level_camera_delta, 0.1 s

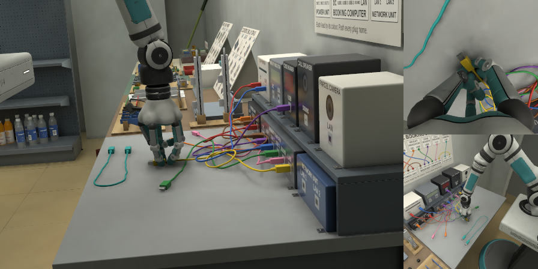R -118 362 1307, 0 100 0, 100 0 -3, 30, tips 0 28 100, 14 -4 149, 12 17 147, -12 17 147, -14 -4 149. Base. Camera 379, -2 23 97, 100 7 0

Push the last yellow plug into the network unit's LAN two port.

R500502500t500500501i490502495m500500500r500500500l509502495 B500500500
